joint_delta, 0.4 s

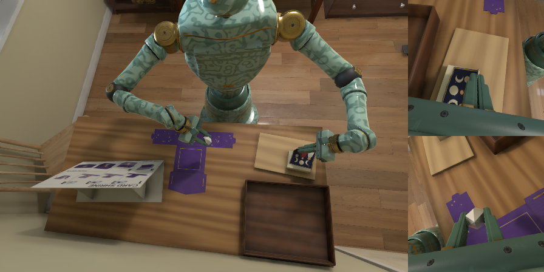R joints 80 52 -69 121 -115 73 -21, 478 -104 116, 21 59 -78, 91 -40 -5, 27. L joints 62 52 -39 81 -113 115 -120, 530 289 92, -6 -66 -75, -97 20 -11, 0. Torso joints 270. Base. Camera 758 -12 996, -32 -11 -94, 0 99 -12

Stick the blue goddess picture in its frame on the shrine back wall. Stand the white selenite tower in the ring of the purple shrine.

R422679577467752453180497 L533532485549454497521499 B500500500
